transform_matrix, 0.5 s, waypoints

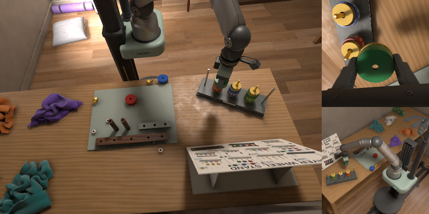R 355 -410 184, 0 0 -100, -46 -89 0, 56. Base. Camera 118 -855 833, -3 47 -88, 100 -6 -6
matrix: 0.888 -0.461 -0.003 0.355 -0.461 -0.888 -0.002 -0.410 -0.002 0.003 -1.000 0.184; gripper: 0.056
base: 0.000 0.000 0.000

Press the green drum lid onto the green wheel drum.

matrix: 0.888 -0.460 0.001 0.499 -0.460 -0.888 -0.005 -0.426 0.003 0.004 -1.000 0.198; gripper: 0.044
